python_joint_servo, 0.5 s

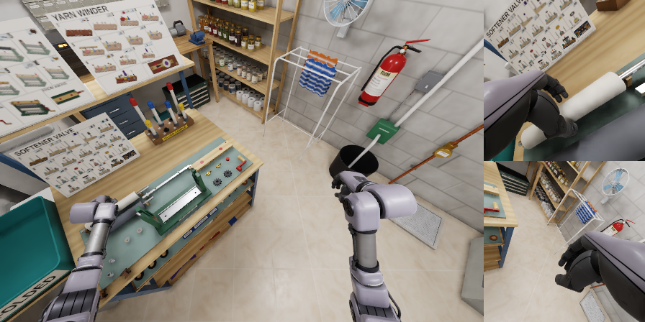R joints 13 21 126 13 -98 17, 490 -356 291, 5 -2 -100, 99 -14 5, 16, tips 15 31 124, 22 63 125, 5 62 125, -11 40 66, -27 38 59. L joints 16 35 59 12 -49 37, 500 644 57, -1 0 -100, -71 -70 0, 54, tips 15 -13 125, 24 -81 126, 5 -81 126, -11 -40 66, -27 -38 59. Torso joints 649. Base. Head 0 55. Camera 232 0 852, 57 0 -82, 0 -100 0
right.servo_j([0.224, 0.373, 2.200, 0.233, -1.719, 0.300])
right.gripper.move(0.016)
right.move_thumb(0.015, 0.031, 0.124)
right.move_index(0.022, 0.063, 0.125)
right.move_middle(0.005, 0.062, 0.125)
right.move_ring(-0.011, 0.040, 0.066)
right.move_little(-0.027, 0.038, 0.059)
left.servo_j([0.282, 0.604, 1.026, 0.210, -0.848, 0.642])
left.gripper.move(0.054)
left.move_thumb(0.015, -0.013, 0.125)
left.move_index(0.024, -0.081, 0.126)
left.move_middle(0.005, -0.081, 0.126)
left.move_ring(-0.011, -0.040, 0.066)
left.move_little(-0.027, -0.038, 0.059)
torso.move(0.649)
base.move(0.000, 0.000, 0.000)
head.move(0.002, 0.961)

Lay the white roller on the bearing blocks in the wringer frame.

right.servo_j([0.224, 0.373, 2.200, 0.234, -1.719, 0.301])
right.move_thumb(0.015, 0.031, 0.125)
right.move_index(0.021, 0.062, 0.125)
right.move_middle(0.005, 0.062, 0.126)
left.servo_j([0.298, 0.586, 0.972, 0.191, -0.805, 0.637])
left.gripper.move(0.047)
left.move_thumb(0.015, -0.018, 0.125)
left.move_index(0.024, -0.078, 0.126)
left.move_middle(0.005, -0.077, 0.126)
